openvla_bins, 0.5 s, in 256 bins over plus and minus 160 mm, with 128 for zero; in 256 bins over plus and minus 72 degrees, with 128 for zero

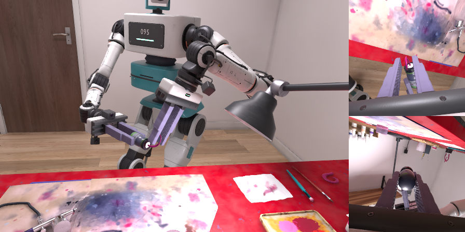R -115 68 713, 76 30 -58, 64 -16 75, 32. L -47 66 668, -45 87 21, -66 -17 -73, 24. Camera 454, 5 -92 -38

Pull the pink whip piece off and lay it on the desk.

128 128 128 128 128 128 46 128 128 128 128 128 128 0
